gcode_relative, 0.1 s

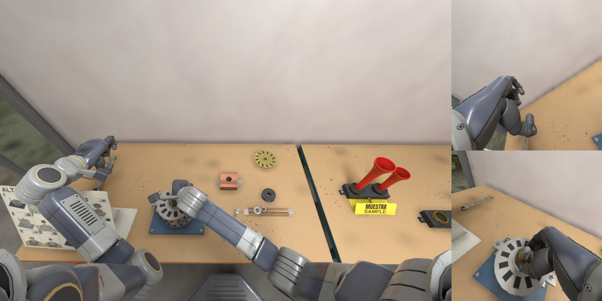R 418 206 147, -7 39 -92, 99 16 -1, 14, tips 15 25 124, 15 65 126, 6 44 66, -10 42 59, -21 41 53. L 493 388 314, 39 0 -92, -92 1 -39, 29, tips 16 -16 107, 16 -78 107, 7 -43 74, -10 -40 66, -22 -39 60. Base. Head 0 50. Camera 110 2 810, 64 0 -77, 0 -100 0

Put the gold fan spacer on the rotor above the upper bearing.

T1 G91 G1 X0.0 Y0.0 Z0.0 A0.0 B0.0 C0.0 S0.0
T1 M100 (thumb) 0.0 -1.0 0.0
T1 M100 (index) 0.2 1.2 0.3
T1 M100 (middle) 0.1 -0.3 1.3
T1 M100 (little) -0.4 0.0 1.5
T2 G91 G1 X0.0 Y0.0 Z0.0 A0.0 B0.0 C0.0 S29.2
